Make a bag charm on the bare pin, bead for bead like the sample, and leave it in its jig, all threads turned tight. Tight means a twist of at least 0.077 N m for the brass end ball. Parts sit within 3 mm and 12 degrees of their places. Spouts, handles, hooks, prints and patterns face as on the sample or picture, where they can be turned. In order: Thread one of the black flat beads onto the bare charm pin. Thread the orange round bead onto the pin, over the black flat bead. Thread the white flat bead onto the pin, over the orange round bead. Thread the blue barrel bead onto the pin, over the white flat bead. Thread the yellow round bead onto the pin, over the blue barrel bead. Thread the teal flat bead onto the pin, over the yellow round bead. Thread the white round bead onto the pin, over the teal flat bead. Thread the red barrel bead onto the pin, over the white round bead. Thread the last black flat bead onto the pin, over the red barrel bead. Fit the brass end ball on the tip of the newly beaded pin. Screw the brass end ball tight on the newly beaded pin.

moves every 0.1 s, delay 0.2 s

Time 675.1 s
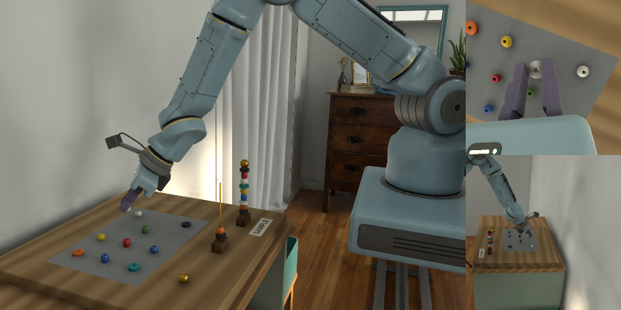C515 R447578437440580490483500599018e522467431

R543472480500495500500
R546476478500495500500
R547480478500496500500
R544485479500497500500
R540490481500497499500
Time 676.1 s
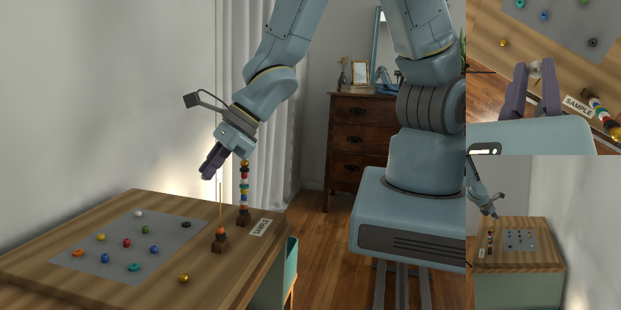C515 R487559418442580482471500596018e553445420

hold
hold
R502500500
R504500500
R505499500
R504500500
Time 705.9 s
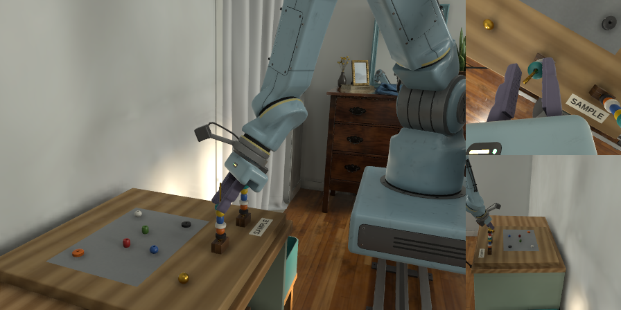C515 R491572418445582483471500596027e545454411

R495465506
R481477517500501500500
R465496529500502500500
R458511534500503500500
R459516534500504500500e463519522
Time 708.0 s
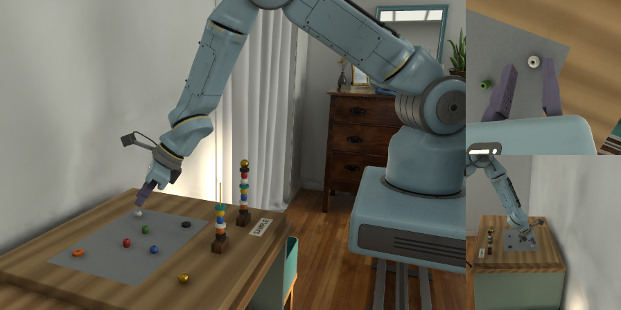C515 R447586456443582492486500599032e515475441

R498513497
R499510498
R499507499
hold
R500501500
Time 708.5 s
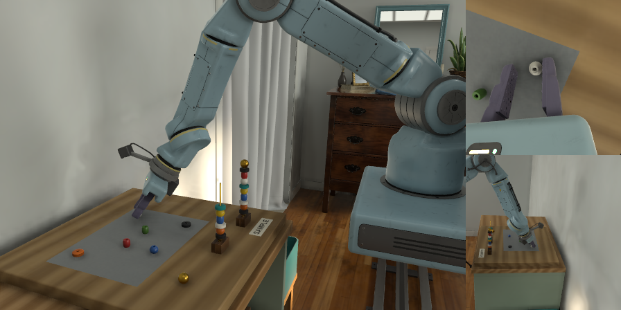C515 R446592454443582492486500599032e512481439

hold
R500500500500500500480
hold
hold
hold
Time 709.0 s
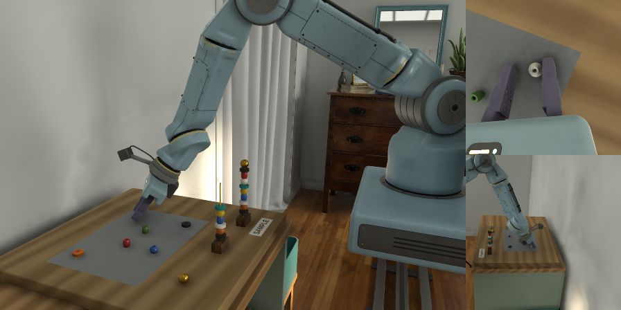C515 R446593454443582492485500599024e512481439

hold
R500500500500500500495
hold
hold
R500492500
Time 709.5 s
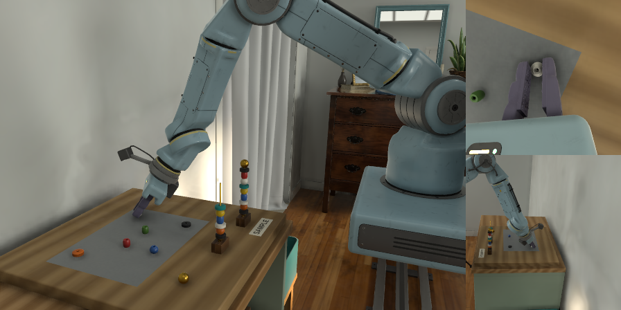C515 R446593454443582492485500599014e512481439

R501482499
R508472493500499500500
R515467487500498500500
R522465480500497499500
R527468476500497499500
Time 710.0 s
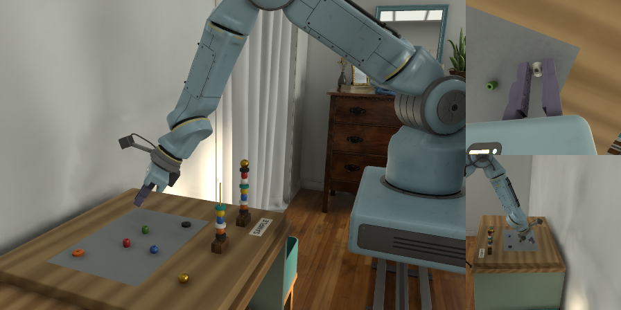C515 R449582451443582491484500599014e518471439

R530471473500497500500
R532474472500496500500
R534477471500496500500
R534480471500496500500
R534482469500496500500
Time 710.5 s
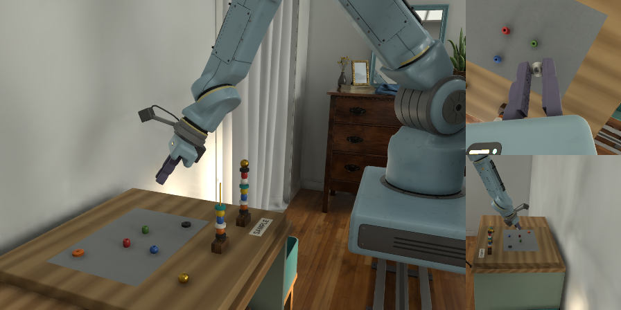C515 R466566437444582487477500597014e535455431

R535485469500496499500
R533489471500497499500
R528494476501498500500
R521497482
R513499488500499500500
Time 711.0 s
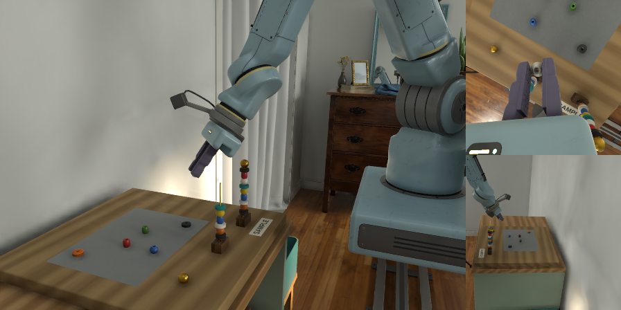C515 R483559421445582484471500596014e551446422

R506500495
hold
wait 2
R501500500
R503500499
R504499499
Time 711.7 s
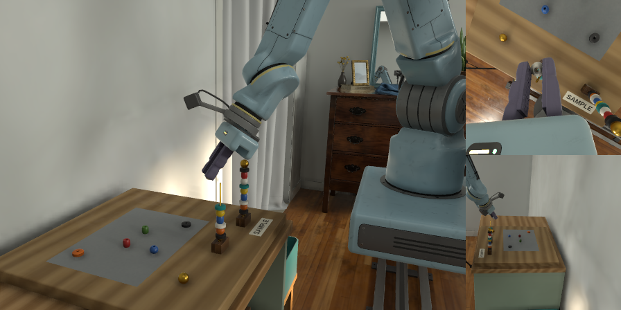C515 R487559418445582483471500596014e553445420

R504499500
R504500500
R505501499
R505501499
R505500499
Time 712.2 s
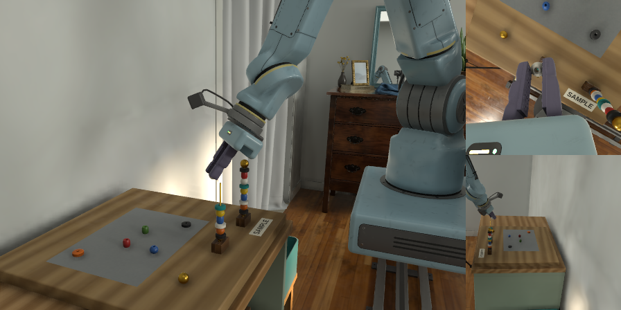C515 R489559418445582483471500596014e555445419

R504501500
R504502500
R503503500
R501504500
R500505500
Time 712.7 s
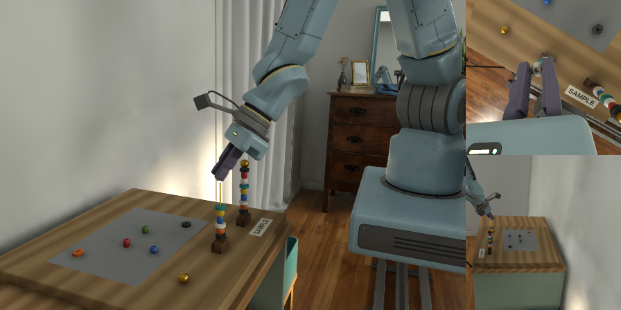C515 R492559418445582483471500596014e556445418

R500506500
R500506500
R500505500
R500505500
R500505500
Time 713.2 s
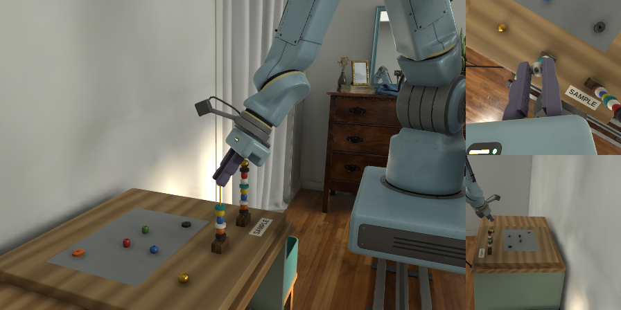C515 R492562418445582483471500596014e553447415

R500505500
R500505500
R500505500
R500505500
R500505500
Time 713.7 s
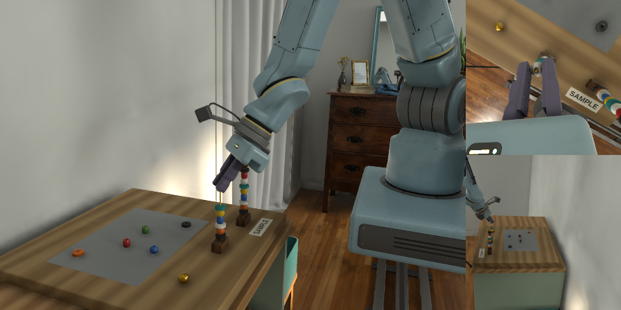C515 R492565418445582483471500596014e551449413

R500505500
R500505500
R500505500
R500505500
R500505500
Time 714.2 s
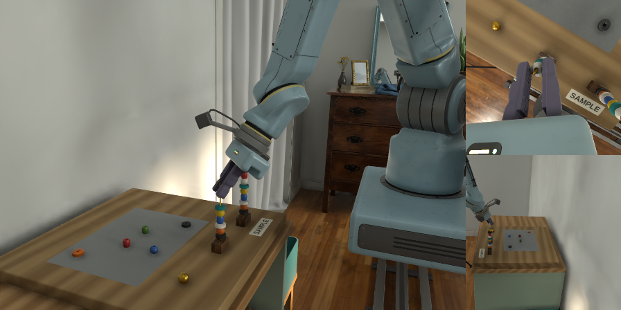C515 R492568418445582483471500596014e549451412

R500505500
R500505500
R500504500500500500510
R500502500500500500508
hold
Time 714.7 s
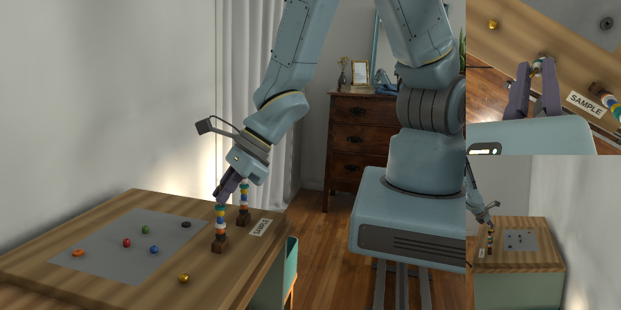C515 R492571418445582483471500596014e547453410

hold
hold
hold
R500493501500500500507
R498485503
R494474503
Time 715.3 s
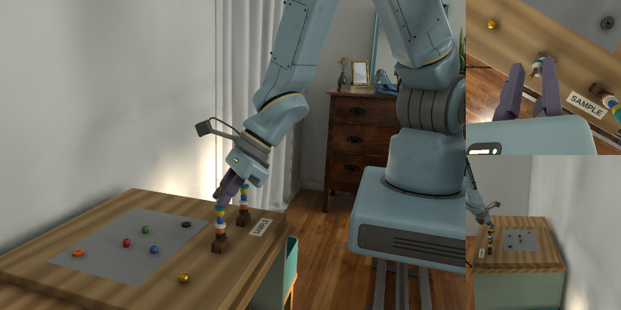C515 R492570418445582483470500596024e547453411

R487470502
R471482503500501500500
R454500505500502500500
R447516505500502500500
R449522505500502500500e459527509
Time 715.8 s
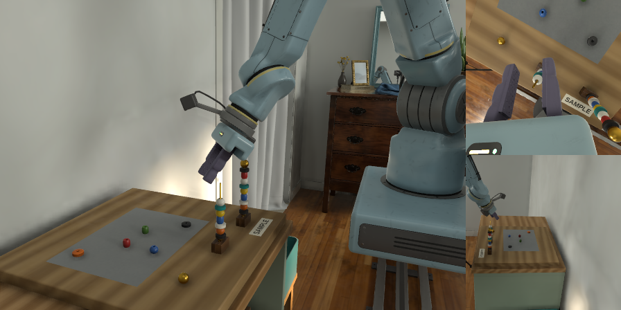C515 R479561420445582484472500596029e548448420

R453527504500502500500
R455532504500503500500
R463536503
R472537502499502500500
R482531502
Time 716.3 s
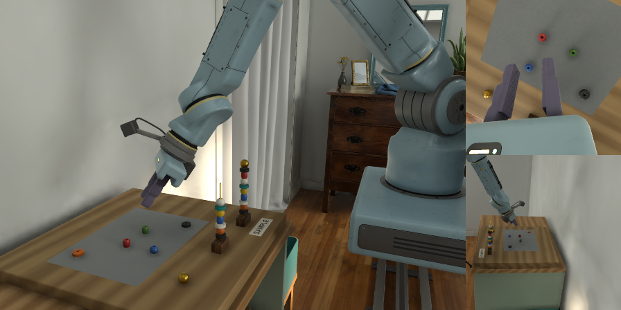C515 R455576422445582487476499597029e527465422

R491522501
R497510500500500501500
hold
hold
hold
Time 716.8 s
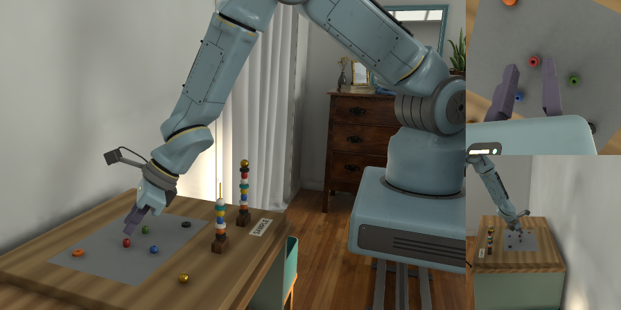C515 R449586422444582487477500597029e520474420

R498506497
R496512494
R496515494
R497512496
R499510498
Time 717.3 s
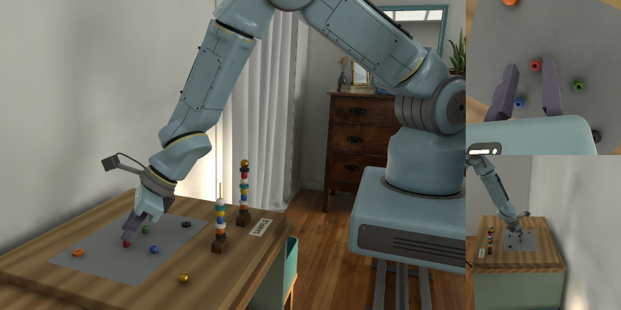C515 R448590420444582487477500597029e519478418

R499507499
hold
R500501500
R500500500500500500481
hold
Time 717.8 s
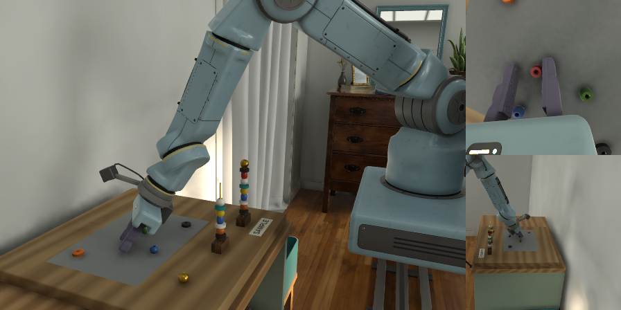C515 R448593420444582487477500597029e517481416

hold
hold
R500500500500500500496
hold
hold
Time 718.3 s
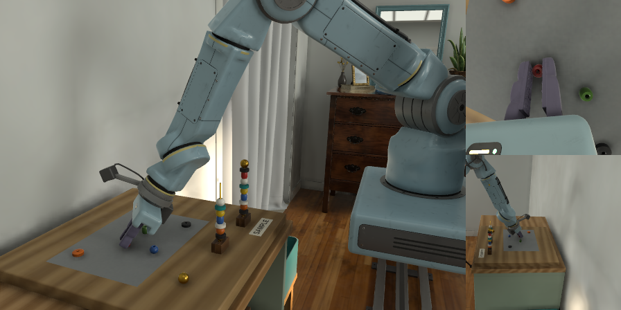C515 R448593419444582487477500597013e517481416

R500492500
R502482500
R508472500
R515466499500499500500
R523464499500498500500
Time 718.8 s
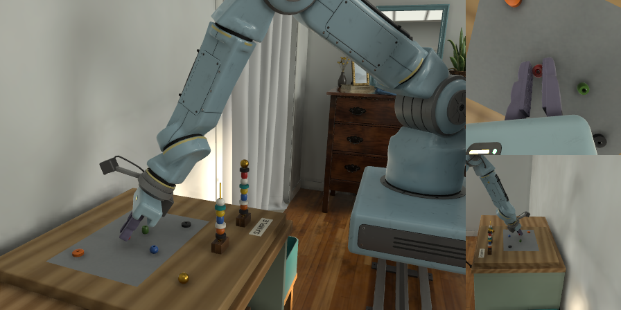C515 R449586420444582487477500597012e521475418

R530464499500498500500
R535466498500498500500
R539469498500498499500
R541474498500498499500
R542478498501498500500
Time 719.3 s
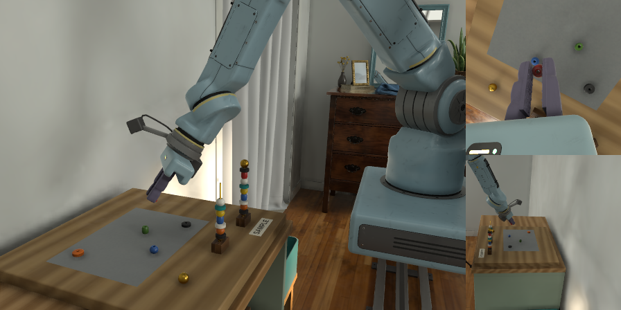C515 R466567419445582484474500596012e537456421

R539484498501498500500
R534490498
R526495499
R517498499
R507500500
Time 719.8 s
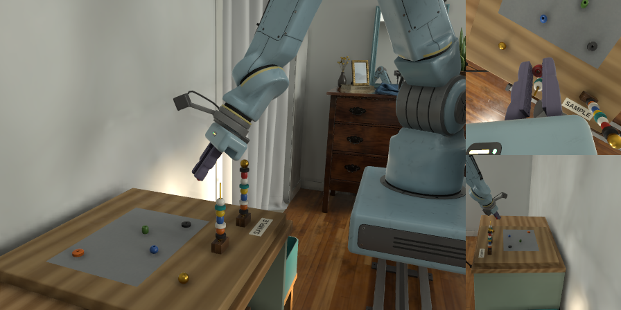C515 R485559418445582484471500596012e553446419

hold
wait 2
R502500499
R504500499
R504500499500499500500
R504500499
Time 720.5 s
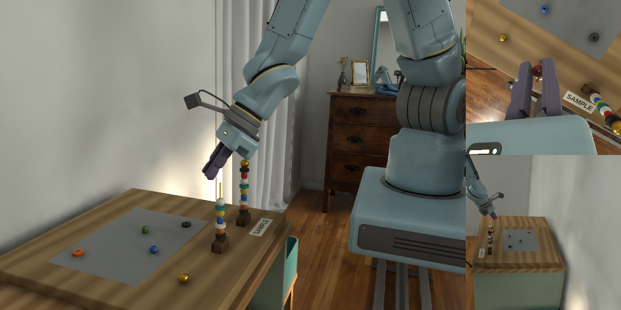C515 R488559418445582484471500596012e554445418

R504500499
R505500499e501498502
R504500500
R504501500
R504502499
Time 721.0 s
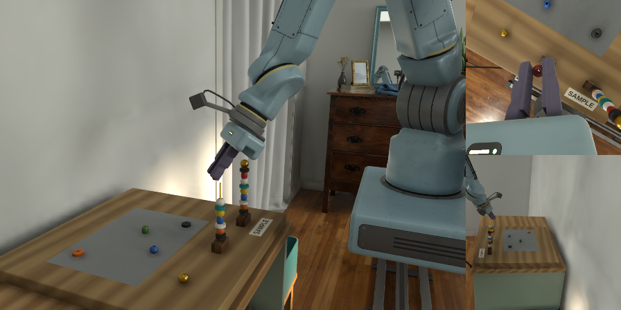C515 R490559418445582483470500596012e555444419

R503502499
R502503500
R501505500
R500506500
R500506500
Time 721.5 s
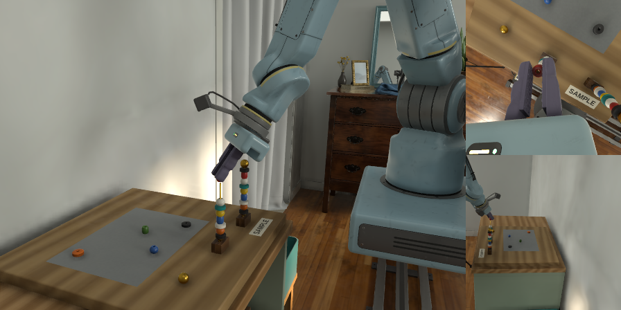C515 R492560417445582483470500596012e555445417

R500505500
R500505500
R500505500
R500505500
R500505500
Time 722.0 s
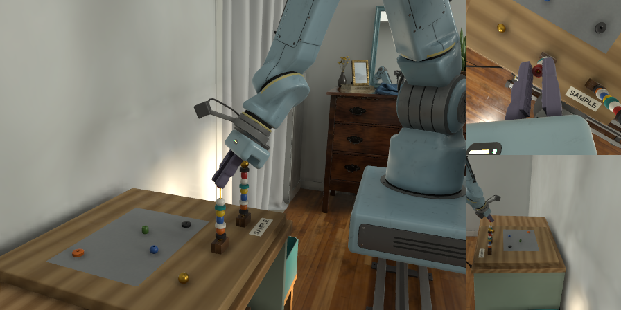C515 R492563417445582483470500595012e552447415

R500506500
R500506500
R500505500
R500505500
R500505500500500500510
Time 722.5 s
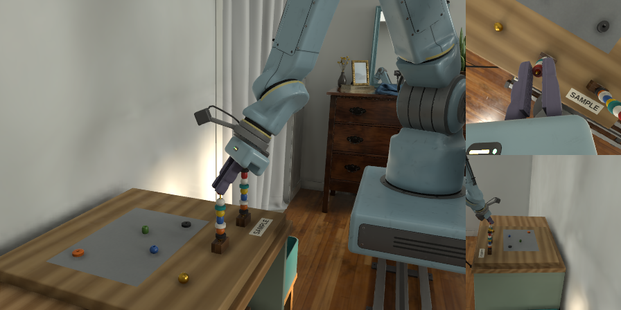C515 R492566417445582483470500595012e550450413

R500503500500500500508
hold
hold
hold
hold
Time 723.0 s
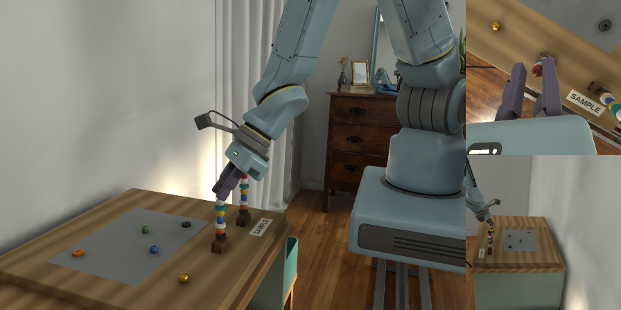C515 R492568417445582483470500595020e549451412

R499493502500500500516
R498485504
R496474508500499500500
R491468513500497500500
R483476523500494500500e504487537
R476490532500491499500e488498534
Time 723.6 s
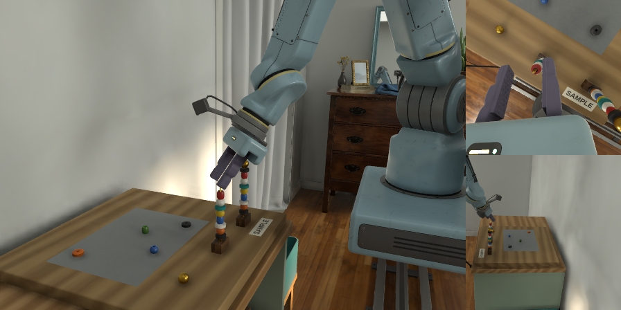C515 R490558421446582482468500595036e555443422

R473506535500489499500e473509530
R473518537500486499500e462518527
R476531533501485499500
R480541527501485499500
R487546517500486499500
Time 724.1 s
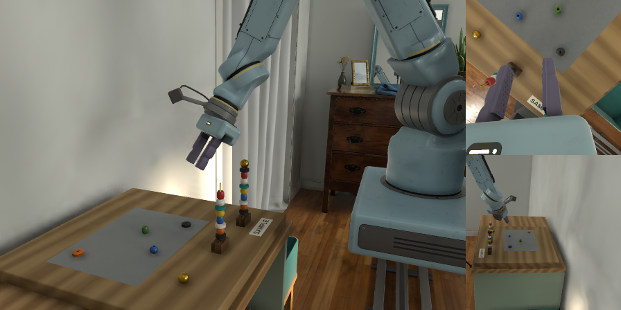C515 R476562439452583472448500586036e539450437

R492548509500487499500
R497539503500491500500
R499528500500495500500
R500516500500497500500
hold
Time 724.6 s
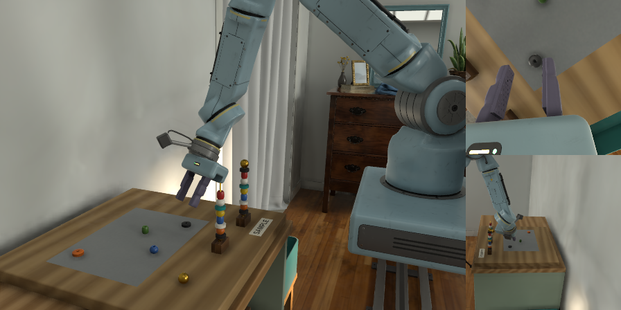C515 R472584444460584463432500574036e520468441

hold
hold
hold
R501506497
R501512494
R500515493
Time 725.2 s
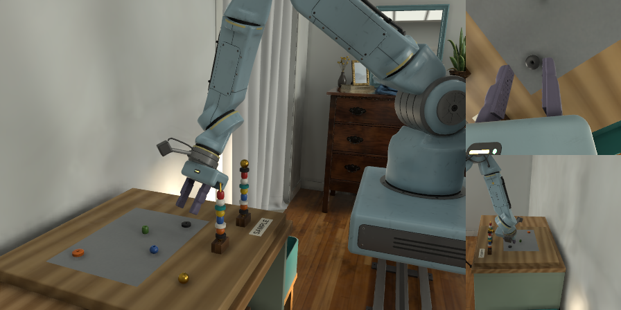C515 R472586444460584462432500573036e519470441

R500513496
R500510498
R500507499
hold
hold
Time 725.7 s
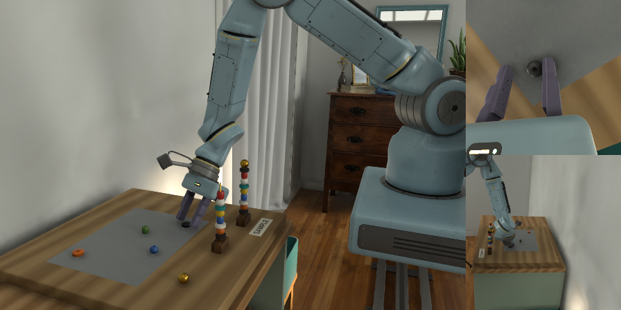C515 R472593441460584462432500573036e515475439

hold
R500500500501500500480
hold
R500500500500500500500
hold
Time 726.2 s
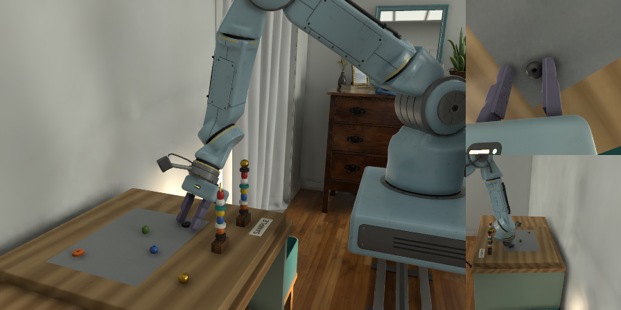C515 R472593441460584463432500573028e515475439

hold
R500500500500500500496
hold
hold
hold
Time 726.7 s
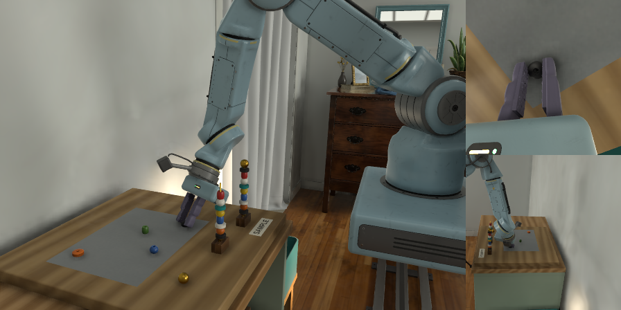C515 R472593441460584463432500573018e515475439

hold
R500492500
R500482500
R500470499
R500461498500501500500
R502455497500506500500
R505453495500511500500
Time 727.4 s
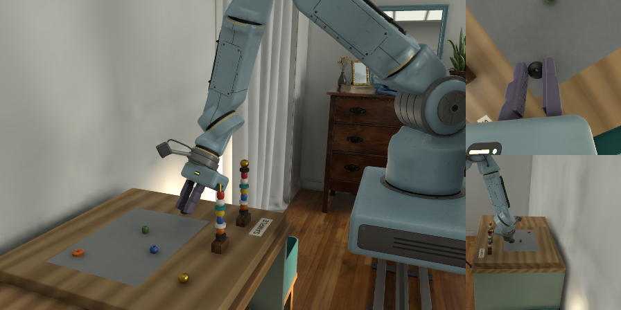C515 R472581441460584463432500573018e523465440

R508455488500514500500
R512461481500516500500
R517473472500517500500e537476478
R521485466500517500500e532483471
R521495466500514500500e525492468
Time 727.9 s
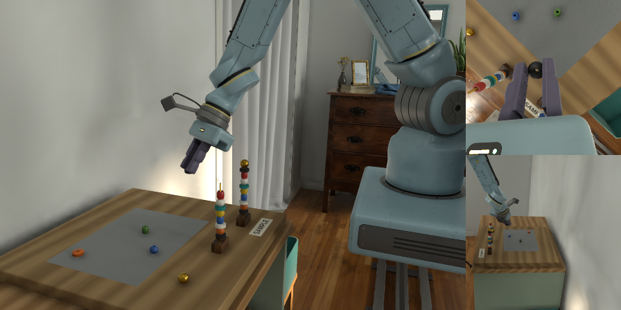C515 R478560433452584475454500589018e544447434

R519501470500511499500e519497468
R514503477500507499500e512500474
R509503485501504500500e507501483
R504502494e503501492
hold
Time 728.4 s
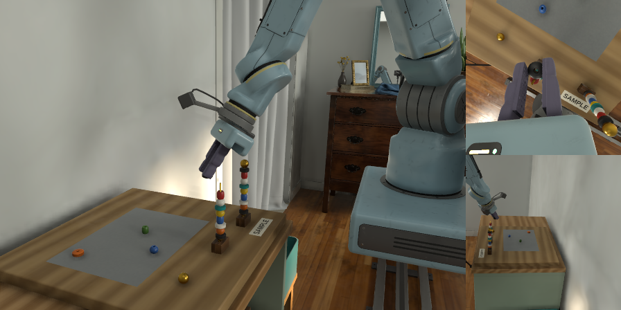C515 R487559419448584484471500596018e553445420

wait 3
R500500500
R502500500
R504500500
R504499500
R504500500
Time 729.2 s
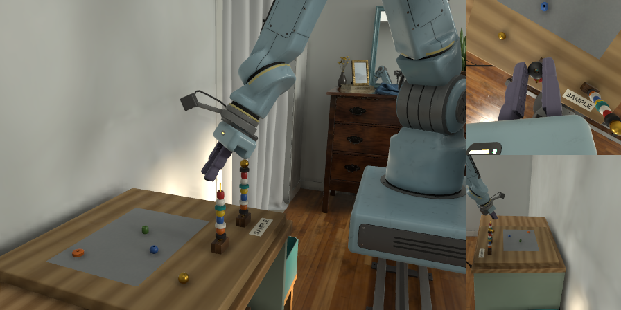C515 R487559418448584484471500596018e554445419

R505501499
R505501499
R505500500
R504500501
R504501500
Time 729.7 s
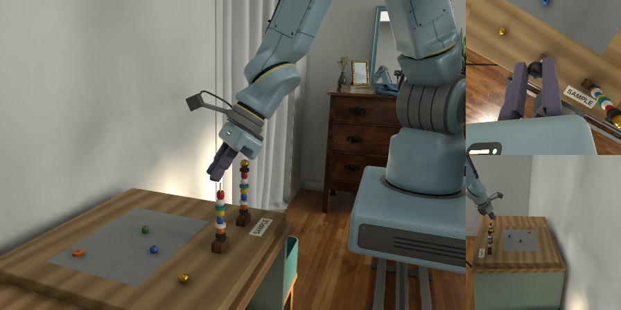C515 R490559418448584484471500596018e555444418

R503503499
R502504500
R501505500
R500505500
R500505500
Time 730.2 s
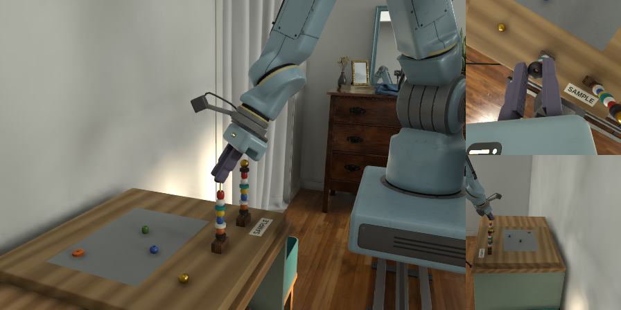C515 R491560418448584484471500596018e555445416

R500505500
R500505500
R500505500
R500505500500500500510
R500503500500500500509
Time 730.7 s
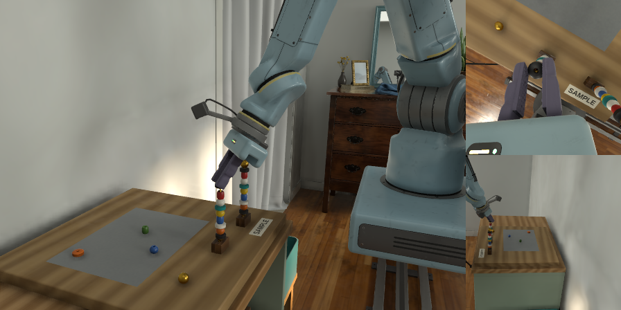C515 R491563418448584484471500596018e553447414

hold
R500500501
hold
hold
hold
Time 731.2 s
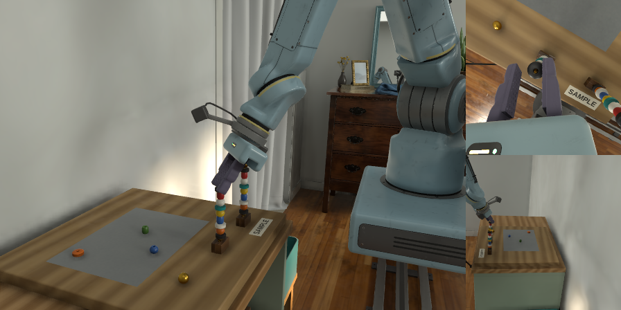C515 R491564418448584484471500596027e552448414

R499494501500500500507
R498489501
R495490493503501498500
R491497482507503496500
R489506476511505494500
R490513476513507492500
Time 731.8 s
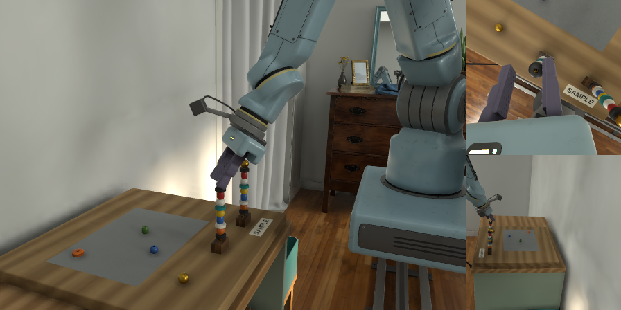C515 R490561416450585488472497596034e555446415

R490518478512508490500
R490520479509509488500
R491522482504510486500
R492523482500509485500
R493524484496508485500
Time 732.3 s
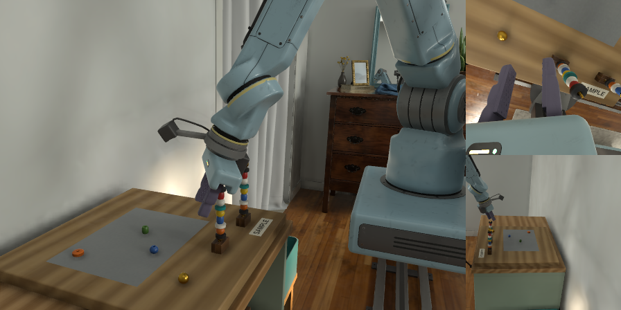C515 R484569404466593511483482597034e543455412

R494523485493507486500
R494522488492506487500
R495521489492505488500
R497518492493504491500
R498513495495502495500
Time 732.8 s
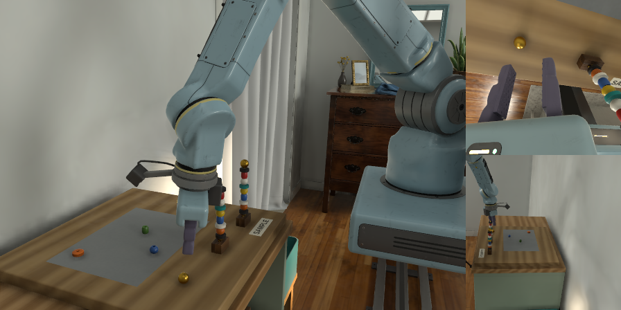C515 R481582396493600506494494600034e525468422

R499507497
R499503499499500499500
R500500500
R500500501
R500501500
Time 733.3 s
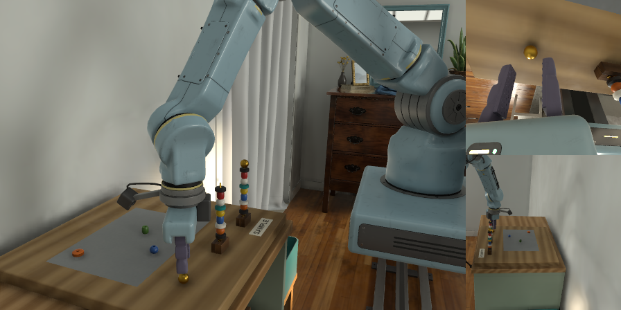C515 R480587394500600500496500600034e521472425

R500506498
R499512496
R499514496e497510490
R499513497e497509490
R500510498e497507494
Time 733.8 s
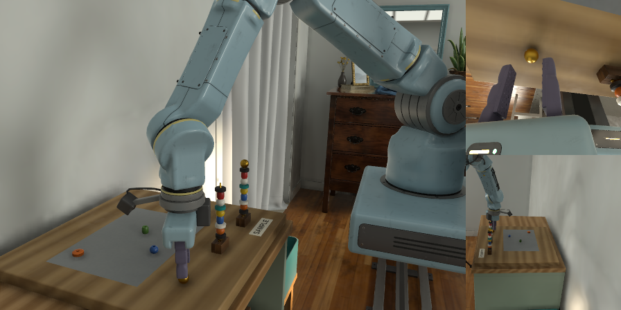C515 R480590393500600500496500600034e519475422

R500507500e497505498
R500504500e499503499
Re500501500
hold
R500500501500500500477
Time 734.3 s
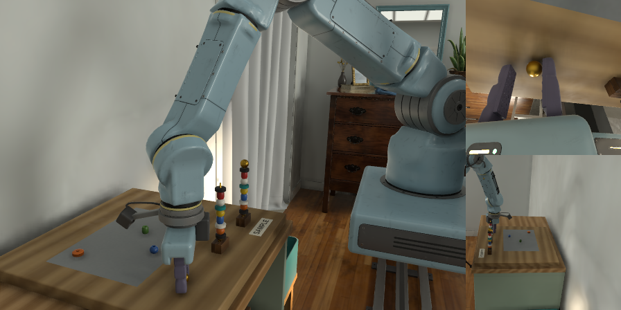C515 R480594392500600500496500600034e518477421

hold
hold
hold
hold
hold
